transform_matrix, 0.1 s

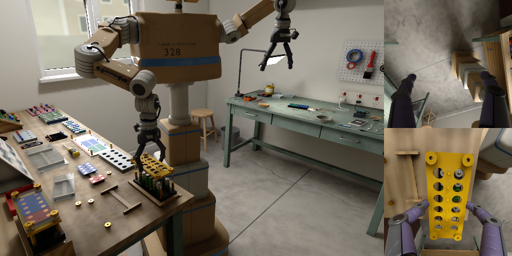R 373 -257 917, 0 0 -100, -34 94 0, 70, tips 0 -45 146, 0 42 147. L 362 305 1242, 0 0 -100, 0 -100 0, 126, tips 0 75 146, 0 -74 147. Base. Camera 1157 -440 1371, -85 38 -36, 41 91 0
right matrix: -0.940 -0.342 -0.001 0.373 -0.342 0.940 -0.002 -0.257 0.001 -0.001 -1.000 0.917; gripper: 0.070; thumb: 0.000 -0.045 0.146; index: 0.000 0.042 0.147
left matrix: 1.000 0.001 -0.002 0.362 0.001 -1.000 -0.001 0.305 -0.002 0.001 -1.000 1.242; gripper: 0.126; thumb: 0.000 0.075 0.146; index: 0.000 -0.074 0.147
base: 0.000 0.000 0.000

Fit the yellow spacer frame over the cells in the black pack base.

right matrix: -0.940 -0.341 -0.003 0.371 -0.341 0.940 0.000 -0.252 0.003 0.001 -1.000 0.905; gripper: 0.055; thumb: 0.000 -0.026 0.144; index: 0.000 0.015 0.142
